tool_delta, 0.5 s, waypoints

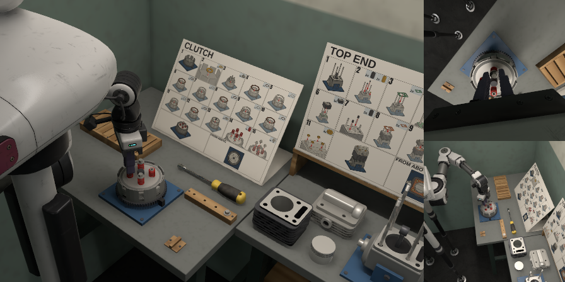R -163 739 880, 0 100 1, -36 -1 93, 20. Base. Camera 1643, 4 59 80, 100 -6 0

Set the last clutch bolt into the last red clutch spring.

R496499486500500496496 B500500500
